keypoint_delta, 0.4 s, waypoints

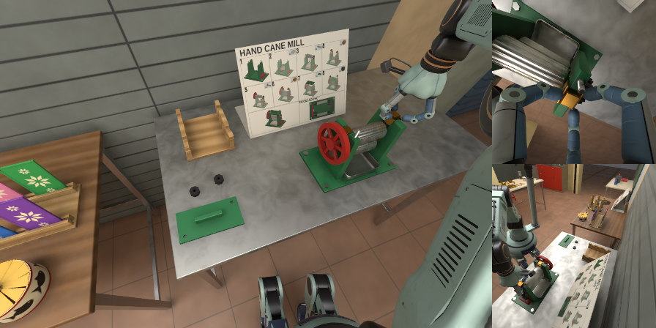R 426 411 455, -1 100 0, 95 1 33, 34, tips 0 -26 132, 21 12 133, -21 12 132. Base. Camera 593, 0 82 57, 100 0 0

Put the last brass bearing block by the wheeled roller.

R500511500514500505486500496t500510494i488491492m512492493 B500500500
